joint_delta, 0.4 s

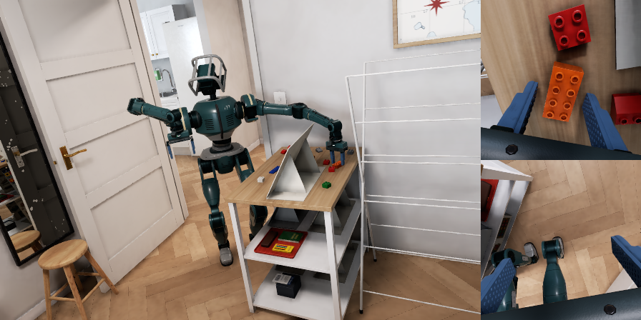R joints -36 132 43 111 -60 77 -135, 409 -255 997, 0 0 -100, 0 -100 0, 110. L joints 76 58 -85 44 89 -79 -75, 510 569 787, 0 1 -100, -88 -48 0, 52. Torso joints 319. Base. Camera 2237 -215 1531, -94 13 -33, 20 97 -17

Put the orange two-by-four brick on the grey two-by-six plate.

L487495502492502510500460 B500500500
